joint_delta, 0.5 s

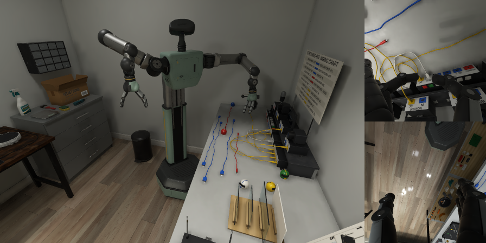R joints 32 130 -27 136 -72 30 56, 269 -468 367, 0 0 -100, 42 91 0, 126, tips 0 -75 145, 23 74 147, 0 74 147, -23 74 147. L joints 82 89 -96 118 -68 -12 40, 418 461 160, 20 0 -98, -23 97 -5, 24, tips 0 21 129, 23 -102 129, 0 -20 130, -23 -99 133. Torso joints 818. Base. Camera 1285 -699 764, -77 43 -46, 50 87 -2

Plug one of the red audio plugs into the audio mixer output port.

R498499502499500500501500m500500500r500500500 L458462488585484499345501t500500500i500500500m500500500r500495495 B500500500
